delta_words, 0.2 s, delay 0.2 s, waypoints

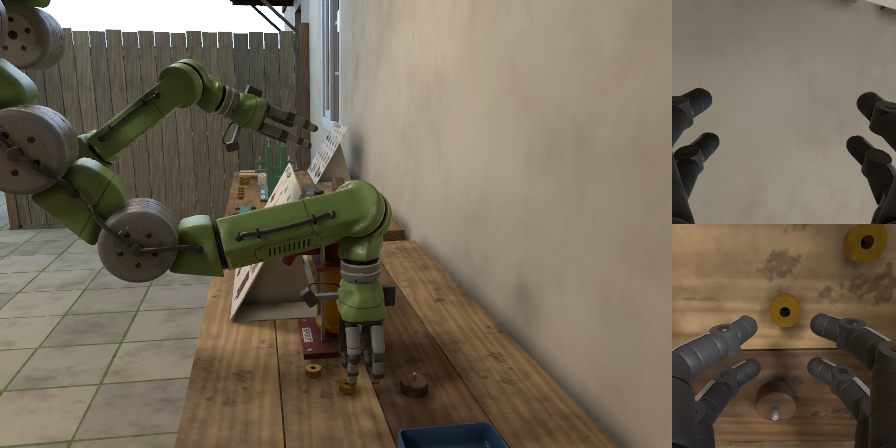R 38 439 784, 1 100 -1, -14 1 99, 37, tips 18 -26 147, 18 27 146, -18 26 147, -18 -27 147. L -85 112 1191, 80 41 43, -47 0 88, 102, tips 19 59 146, 18 -59 147, -18 -59 147, -18 58 147. Base. Camera 482, 0 25 97, 100 0 0

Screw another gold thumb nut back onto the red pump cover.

R left 2 down 26 away 2 tipaway 0 close 1i500501500m500500500r500500500 L down 1 tipaway 0 open 1t500500500i500500500m500500500r500500500 B500500500
